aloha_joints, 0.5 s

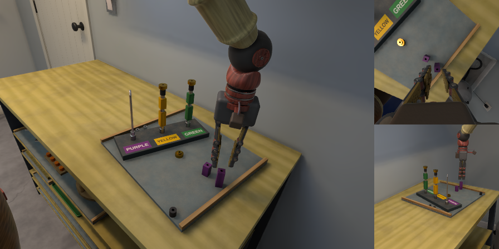R joints 40 35 29 71 1 45 -62, 552 -427 111, 0 1 -100, 37 -93 -1, 29. Torso joints 322. Base. Camera 107 -547 496, 74 40 -54, 51 -85 8
[0.691, 0.614, 0.508, 1.233, 0.017, 0.788, -1.083, 0.22, 0.322, 0.000, 0.000, 0.000]

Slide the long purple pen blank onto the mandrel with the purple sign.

[0.692, 0.622, 0.511, 1.230, 0.011, 0.775, -1.077, 0.22, 0.322, 0.000, 0.000, 0.000]
